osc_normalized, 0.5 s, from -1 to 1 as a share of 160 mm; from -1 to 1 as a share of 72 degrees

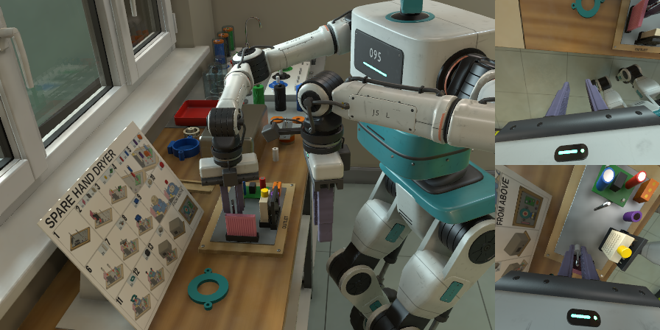R 498 -13 50, 0 0 -100, -98 22 0, 16. L 399 271 198, 0 0 -100, -26 -97 0, 40. Base. Camera 712 955 764, -22 -84 -50, -95 30 -8

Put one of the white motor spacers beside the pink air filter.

[0.001, 0.001, -0.018, -0.001, -0.001, 0.000, 0.56, 0.000, 0.000, 0.000, 0.000, 0.000, 0.000, 0.37, 0.000, 0.000, 0.000]
